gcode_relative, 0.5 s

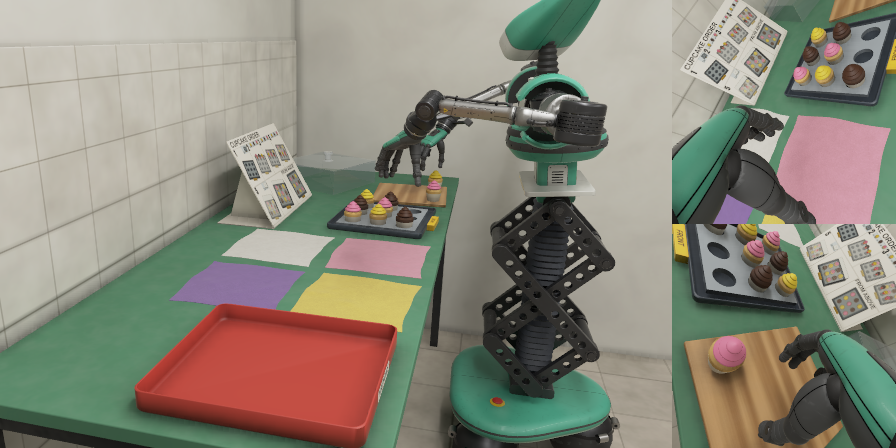R 367 -324 123, 1 0 -100, 73 69 0, 72, tips 15 3 124, 24 90 125, 7 90 125, -10 41 66, -21 39 59. L 396 370 233, -1 1 -100, -70 72 1, 96, tips 15 12 123, 21 -106 124, 4 -106 125, -13 -107 122, -28 -104 102. Base. Camera 241 1885 585, 20 -93 -30, -98 -22 2

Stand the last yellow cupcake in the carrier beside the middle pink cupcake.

T1 G91 G1 X-10.7 Y-87.3 Z-19.1 A0.0 B0.0 C0.0 S71.9
